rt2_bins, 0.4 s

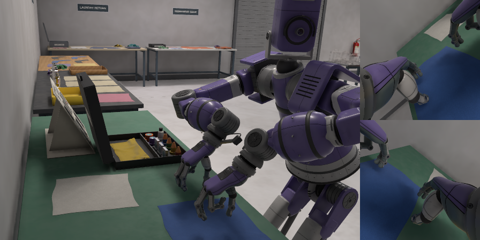R 439 72 61, 0 0 -100, 100 3 0, 55, tips 15 12 124, 24 82 125, 7 82 125, -10 40 66. L 447 248 61, -1 0 -100, -99 15 1, 55, tips 15 -12 124, 24 -82 125, 6 -82 125, -10 -41 66. Base. Camera 846 1008 556, -34 -90 -27, -94 34 3

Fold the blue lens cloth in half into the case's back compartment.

0 116 152 113 128 128 114 109 128 128 128 128 128 128 128 128 128 128 128 128 118 152 113 127 127 144 110 128 128 128 128 128 128 128 128 128 128 128 128 128 128 128
